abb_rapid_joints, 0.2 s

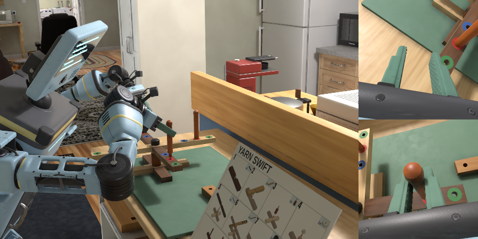R joints 115 6 -64 110 -139 96 62, 523 88 202, 72 35 -61, 44 -90 0, 17. L joints 146 113 -91 116 -60 73 -35, 386 483 164, 58 -49 -65, -64 -77 0, 33. Torso joints 346. Base. Camera 664 -1414 682, -7 96 -28, 100 6 -3
T_ROB_R: MoveAbsJ [114.7,5.7,-63.9,109.9,-138.9,96.5,61.7], vmax, fine, tool0;
T_ROB_R: g_MoveTo 16.6;
T_ROB_L: MoveAbsJ [145.9,112.7,-90.8,115.5,-60.4,72.9,-35.0], vmax, fine, tool0;
T_ROB_L: g_MoveTo 32.7;
Set_torso [345.7];
Set_base [0.0,0.0,0.0];

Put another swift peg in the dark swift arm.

T_ROB_R: MoveAbsJ [114.4,6.3,-63.7,110.6,-138.9,96.5,61.6], vmax, fine, tool0;
T_ROB_R: g_MoveTo 0.0;
Set_base [0.0,-0.1,0.0];
